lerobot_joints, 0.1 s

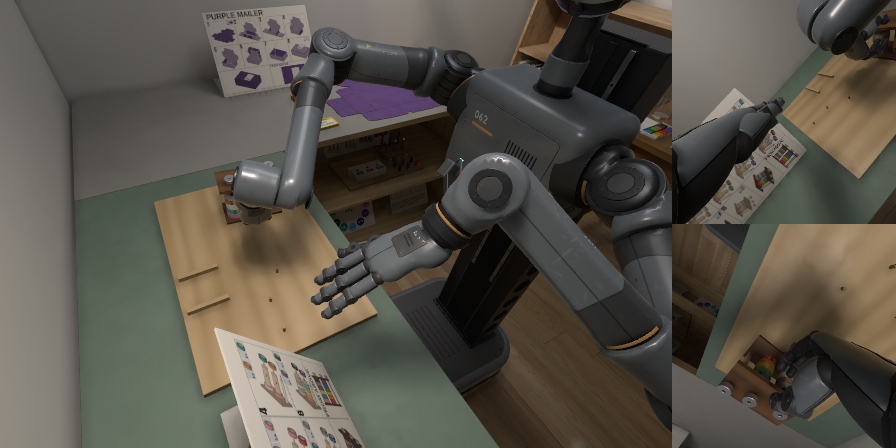R joints 94 44 -98 88 85 -103 -27, 582 -241 130, -6 -97 -25, 2 25 -97, 34, tips 17 22 123, 26 71 125, 6 72 125, -13 40 67. L joints 41 65 -22 139 64 -95 54, 484 154 218, -5 1 -100, -97 23 5, 28, tips 58 -104 74, 33 -143 96, 6 -153 102, -22 -144 97. Torso joints 571. Base. Camera 707 388 660, -34 -62 -71, -90 44 5
{"right_j1.pos": 93.9, "right_j2.pos": 44.4, "right_j3.pos": -98.3, "right_j4.pos": 88.0, "right_j5.pos": 85.0, "right_j6.pos": -102.9, "right_j7.pos": -27.2, "right_grip.pos": 35, "right_thumb_x.pos": 16.8, "right_thumb_y.pos": 21.6, "right_thumb_z.pos": 123.2, "right_index_x.pos": 25.8, "right_index_y.pos": 71.4, "right_index_z.pos": 124.6, "right_middle_x.pos": 5.6, "right_middle_y.pos": 72.0, "right_middle_z.pos": 124.8, "right_ring_x.pos": -13.1, "right_ring_y.pos": 40.1, "right_ring_z.pos": 66.6, "left_j1.pos": 40.9, "left_j2.pos": 65.2, "left_j3.pos": -22.0, "left_j4.pos": 139.3, "left_j5.pos": 64.3, "left_j6.pos": -94.6, "left_j7.pos": 53.9, "left_grip.pos": 29, "left_thumb_x.pos": 57.9, "left_thumb_y.pos": -103.5, "left_thumb_z.pos": 73.7, "left_index_x.pos": 33.4, "left_index_y.pos": -143.1, "left_index_z.pos": 96.1, "left_middle_x.pos": 5.6, "left_middle_y.pos": -153.3, "left_middle_z.pos": 101.5, "left_ring_x.pos": -21.8, "left_ring_y.pos": -143.8, "left_ring_z.pos": 97.4, "t1.pos": 571.4, "forward.pos": 0.0, "left.pos": 0.0, "turn_left.pos": 0.0}

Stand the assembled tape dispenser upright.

{"right_j1.pos": 93.7, "right_j2.pos": 45.5, "right_j3.pos": -98.5, "right_j4.pos": 88.8, "right_j5.pos": 84.6, "right_j6.pos": -102.6, "right_j7.pos": -27.4, "right_grip.pos": 33, "right_thumb_x.pos": 16.8, "right_thumb_y.pos": 23.7, "right_thumb_z.pos": 123.2, "right_index_x.pos": 25.9, "right_index_y.pos": 68.9, "right_index_z.pos": 124.6, "right_middle_x.pos": 5.6, "right_middle_y.pos": 69.4, "right_middle_z.pos": 124.8, "right_ring_x.pos": -13.3, "right_ring_y.pos": 40.7, "right_ring_z.pos": 66.4, "left_j1.pos": 41.0, "left_j2.pos": 65.2, "left_j3.pos": -22.0, "left_j4.pos": 139.3, "left_j5.pos": 64.3, "left_j6.pos": -94.7, "left_j7.pos": 54.0, "left_grip.pos": 29, "left_thumb_x.pos": 58.6, "left_thumb_y.pos": -103.1, "left_thumb_z.pos": 73.9, "left_index_x.pos": 33.2, "left_index_y.pos": -143.7, "left_index_z.pos": 95.7, "left_middle_x.pos": 5.6, "left_middle_y.pos": -153.3, "left_middle_z.pos": 101.6, "left_ring_x.pos": -22.0, "left_ring_y.pos": -143.6, "left_ring_z.pos": 97.4, "t1.pos": 571.4, "forward.pos": 0.0, "left.pos": 0.0, "turn_left.pos": 0.0}
